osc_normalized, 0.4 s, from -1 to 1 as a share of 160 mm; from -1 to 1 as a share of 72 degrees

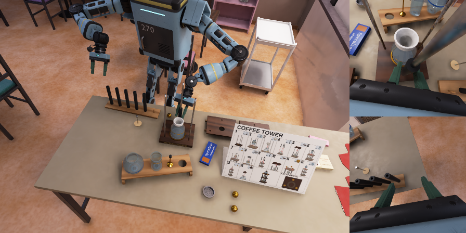R 456 -198 216, 55 15 -82, 26 -96 0, 70. L 443 374 115, 65 3 -76, 6 -100 1, 30. Base. Camera 1191 670 993, -61 -27 -74, -45 89 5

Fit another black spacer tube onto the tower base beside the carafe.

[0.000, 0.000, 0.000, 0.000, 0.000, 0.000, -0.27, 0.000, 0.000, 0.000, 0.000, 0.000, 0.000, 0.31, 0.000, 0.000, 0.000]
